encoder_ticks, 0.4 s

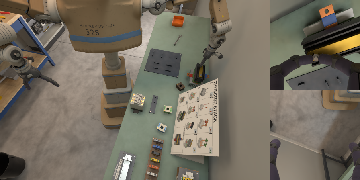R joints -32 140 24 126 -50 22 69, 314 -352 290, 0 0 -100, 0 100 0, 126, tips 0 -74 146, 0 74 147. L joints 16 106 -67 93 -40 13 -136, 139 650 125, -1 0 -100, 73 -69 0, 8, tips 0 14 132, 0 -11 132. Torso joints 669. Base. Camera 773 87 918, -51 6 -86, 12 99 -1
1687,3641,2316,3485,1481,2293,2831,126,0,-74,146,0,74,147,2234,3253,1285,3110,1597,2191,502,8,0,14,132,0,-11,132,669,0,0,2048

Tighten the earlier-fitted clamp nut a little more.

1687,3641,2316,3485,1481,2293,2831,126,0,-74,146,0,74,147,2233,3251,1285,3110,1598,2190,499,15,0,18,132,0,-15,132,669,0,0,2048
